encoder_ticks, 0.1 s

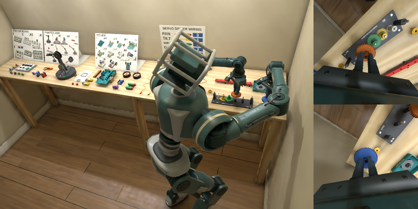R joints 95 9 -95 57 -83 89 -129, 573 -50 111, -1 -1 -100, 6 100 -1, 14. L joints 79 30 -75 94 81 -101 50, 481 117 95, 0 0 -100, 20 98 0, 13. Torso joints 323. Base. Camera -378 -743 1067, 26 71 -66, 88 -45 -14
3128,2148,963,2694,1101,3065,584,14,2950,2390,1199,3115,2974,903,2621,13,323,0,0,2048

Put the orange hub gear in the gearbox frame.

3128,2148,963,2694,1101,3065,584,7,2939,2391,1194,3115,2964,913,2624,7,323,0,0,2048
